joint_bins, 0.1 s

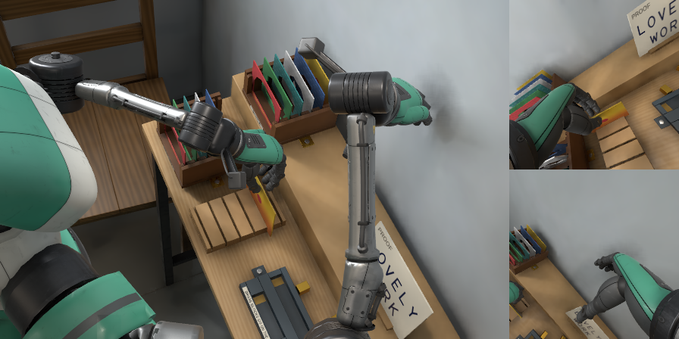R joints 104 49 -60 97 71 -98 41, 552 -215 357, 0 0 -100, 100 0 0, 96, tips 15 -12 123, 21 106 124, 4 106 125, -13 107 122, -28 104 102. L joints 63 17 -62 110 33 -89 57, 469 -83 102, -3 -11 -99, -95 31 0, 8, tips 15 -36 125, 21 -59 126, 4 -59 125, -13 -58 121, -28 -60 109. Torso joints 229. Camera -35 -508 1254, 38 34 -86, 74 -66 7

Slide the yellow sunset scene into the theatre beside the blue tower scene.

128 128 128 128 128 128 128 255 128 128 128 128 128 128 128 128 128 128 128 128 128 128 128 128 128 128 128 128 128 128 0 128 123 128 128 133 128 128 132 128 128 131 128 128 132 128 128
